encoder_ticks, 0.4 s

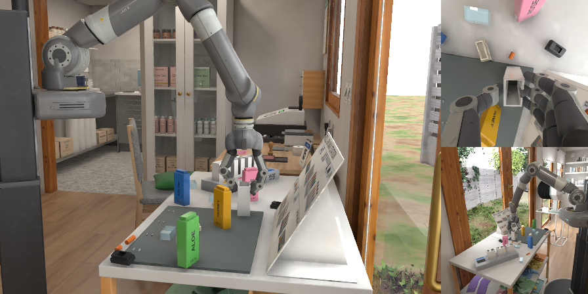R joints 23 51 -14 100 14 35 -34, 527 -316 98, 3 -1 -100, 89 -45 3, 30, tips 0 -32 176, 30 25 178, 0 22 178, -30 25 178. Torso joints 893. Base. Camera -69 -1455 438, 41 90 -17, 91 -41 1
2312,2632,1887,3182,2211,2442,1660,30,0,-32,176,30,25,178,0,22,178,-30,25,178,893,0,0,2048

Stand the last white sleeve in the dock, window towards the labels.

2298,2585,1870,3195,2185,2483,1661,13,0,-15,170,30,16,175,0,14,175,-30,15,175,893,0,0,2048
